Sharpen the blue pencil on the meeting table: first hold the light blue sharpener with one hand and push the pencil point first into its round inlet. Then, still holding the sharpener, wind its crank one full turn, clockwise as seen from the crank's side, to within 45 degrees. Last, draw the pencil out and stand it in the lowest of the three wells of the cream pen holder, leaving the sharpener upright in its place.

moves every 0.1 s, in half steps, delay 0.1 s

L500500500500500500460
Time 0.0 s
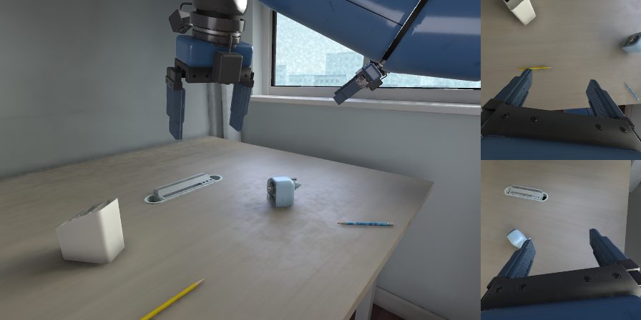C518 R576516471431566531534492594094e659495388 L487519359484596524583500555094e565492313

R501498497501498497500 L515504505499508503460
R504496494504496494500 L535510515493522505460
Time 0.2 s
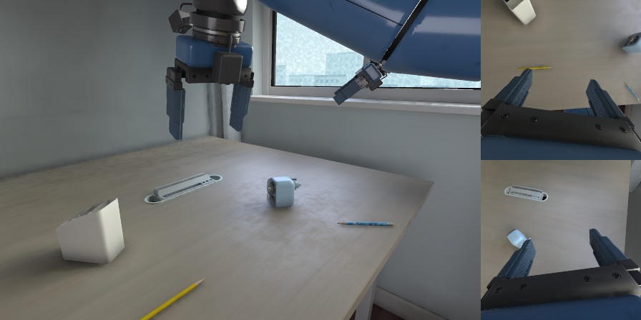C518 R576516471431566530534492594094e659495388 L488519359484596524584500555094e565492313

R507494491507496491500 L556516525490534508500
R509494488507494489500 L571520532489544510460
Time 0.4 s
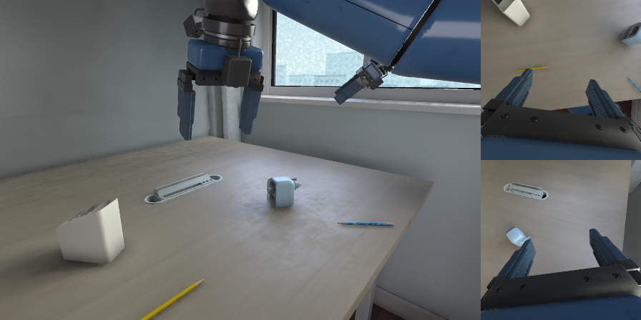C518 R576515470432567531532489594094e659495388 L492521361484596523589504546085e567492313

R509492484508492487500 L586524537485554512460
R508492482509492484500 L598528542483560510462
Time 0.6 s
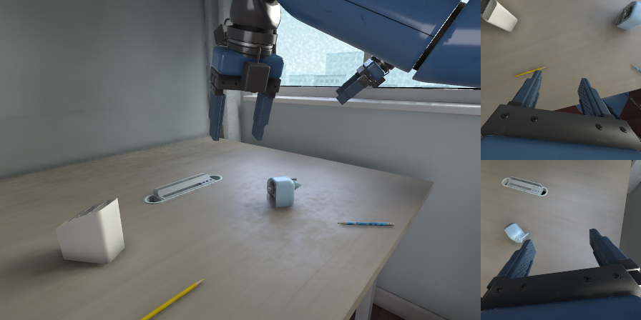C518 R577515468435569531529485595094e660495387 L501523365484596521595510529056e572493312

R510492481511490483500 L605532545483564510500
R510492481510490481500 L605532545483566510500
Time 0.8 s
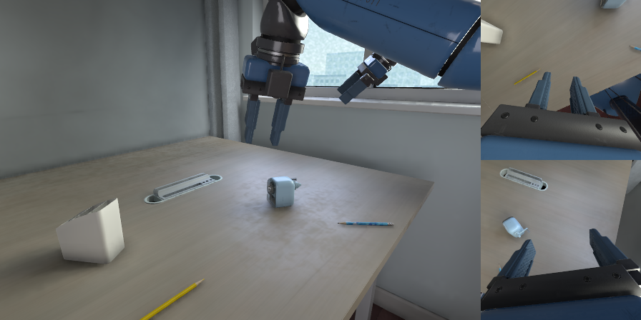C518 R578514466438572532525480595094e660495387 L512526370484597518599515504028e578495311

R510490481510490481500 L605532545483568510500
R510490481511490483500 L606532547482568509500
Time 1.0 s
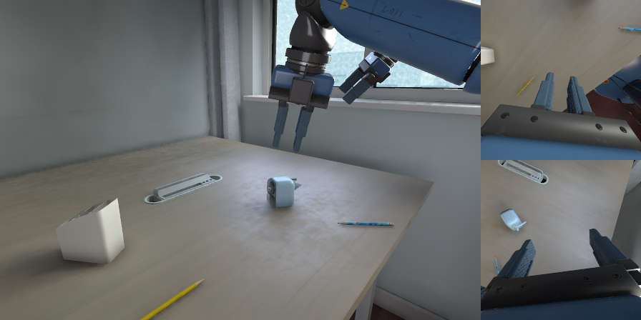C518 R579513464442575532519474595094e660495386 L524530375484597515596519478026e583495309

R510492481508488482500 L606532547483566506500
R510490481508488482500 L606532547483566506500
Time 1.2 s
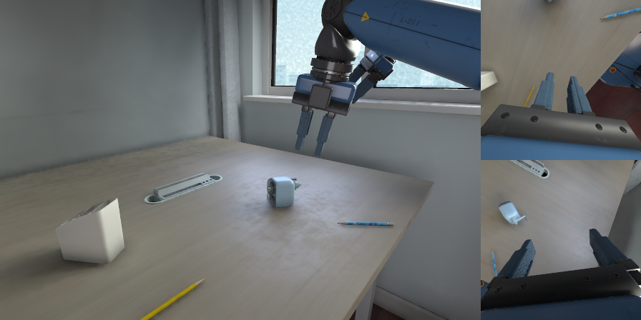C518 R580512462446577533514469594094e660495385 L536533380484598513586520453026e586496307

R511490483508488482500 L606532547482568504500
R510492481508488482500 L606532547482568504500
